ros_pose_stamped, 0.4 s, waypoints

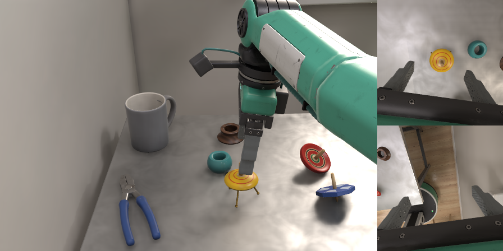R 549 -424 274, 0 0 -100, 0 -100 0, 110. L 614 -11 101, 17 0 -99, 0 -100 0, 90. Camera 626 678 555, 9 -86 -51, -100 -7 -6
right_pose: {position: {x: 0.5488, y: -0.4236, z: 0.2740}, orientation: {x: -1.000, y: 0.000, z: 0.001, w: 0.001}}
right_gripper: {position: 0.1100}
left_pose: {position: {x: 0.6140, y: -0.0113, z: 0.1005}, orientation: {x: -0.996, y: -0.002, z: -0.084, w: 0.002}}
left_gripper: {position: 0.0898}

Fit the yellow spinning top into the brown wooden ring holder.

right_pose: {position: {x: 0.5492, y: -0.4232, z: 0.2743}, orientation: {x: -1.000, y: 0.000, z: 0.001, w: 0.000}}
left_pose: {position: {x: 0.6153, y: -0.0152, z: 0.0935}, orientation: {x: -0.996, y: -0.001, z: -0.085, w: 0.001}}
